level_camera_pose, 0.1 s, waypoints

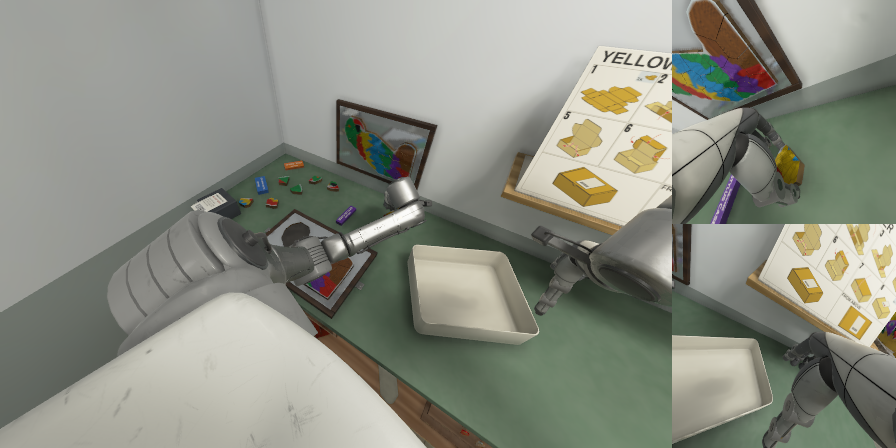R 402 415 225, 0 100 0, 77 0 64, 104, tips 9 -10 133, 25 112 135, 7 113 135, -11 113 131. L 217 661 656, 0 100 1, -8 1 -100, 36, tips 13 -14 134, 16 -85 135, 7 -47 70, -11 -45 62. Base. Head 50 47. Camera 719, 0 73 68, 100 0 0
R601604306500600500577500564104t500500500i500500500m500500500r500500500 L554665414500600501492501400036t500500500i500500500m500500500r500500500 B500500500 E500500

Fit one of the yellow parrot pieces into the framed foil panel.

R600604306500600500577500564104 L530662408501600500475500403021t500491499i500509499m500500498r500499498 B500499500 E498501
